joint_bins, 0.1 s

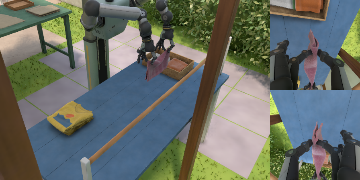R joints 135 35 -128 98 -66 27 -30, 587 -227 1049, 18 7 -98, -98 1 -18, 4, tips 0 -14 144, 23 77 145, 0 8 145, -23 78 145. L joints 126 6 -115 84 -66 29 -10, 589 -15 1046, 18 -8 -98, 98 1 18, 5, tips 0 13 144, 23 -78 145, 0 -10 146, -23 -85 142. Torso joints 664. Base. Camera 1338 -1435 1908, -46 65 -61, 80 60 3

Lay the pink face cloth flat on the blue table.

128 128 128 128 128 128 128 0 128 128 128 128 128 128 128 128 128 128 128 128 128 128 128 128 128 128 128 0 128 128 128 128 128 128 128 128 128 128 128 128 128 121 126 128
